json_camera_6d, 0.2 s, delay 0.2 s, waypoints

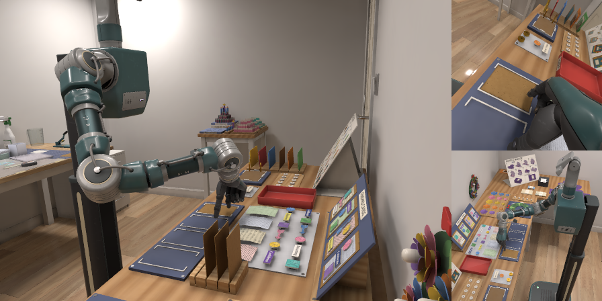R -7 183 998, -18 96 20, 38 -12 92, 62, tips 15 -7 124, 15 97 126, 6 44 74, -10 40 66, -21 40 59. Base. Camera 420, -4 -98 -21
{"arm": {"position": [-0.007, 0.183, 0.998], "rotation": [-0.908, -0.244, 0.341, 0.377, -0.121, 0.918], "gripper": 0.062, "thumb": [0.015, -0.007, 0.124], "index": [0.015, 0.097, 0.126], "middle": [0.006, 0.044, 0.074], "ring": [-0.010, 0.040, 0.066], "little": [-0.021, 0.040, 0.059]}, "base": [0.000, 0.000, 0.000]}

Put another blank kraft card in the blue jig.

{"arm": {"position": [-0.038, 0.148, 0.900], "rotation": [-0.913, 0.112, 0.392, 0.369, -0.180, 0.912], "gripper": 0.062, "thumb": [0.015, -0.006, 0.124], "index": [0.015, 0.099, 0.126], "middle": [0.006, 0.044, 0.074], "ring": [-0.010, 0.040, 0.065], "little": [-0.022, 0.040, 0.059]}, "base": [-0.001, 0.000, -0.001]}
